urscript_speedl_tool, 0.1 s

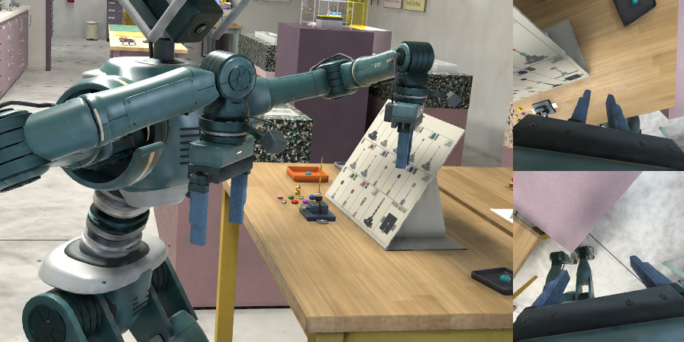R -33 329 1047, -1 100 0, -40 -1 -92, 110. L 317 329 1548, 0 100 0, -33 0 -94, 29. Base. Camera 1383, 1 23 97, 100 -6 0

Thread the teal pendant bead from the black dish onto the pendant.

speedl(in_tool([0.000, 0.000, 0.000, 0.00, 0.00, 0.00]), a=5) # right
rq_move(0) # right
speedl(in_tool([0.000, 0.000, 0.000, 0.00, 0.00, 0.00]), a=5) # left
rq_move(188) # left
set_base([-0.062, -0.013, -0.57])
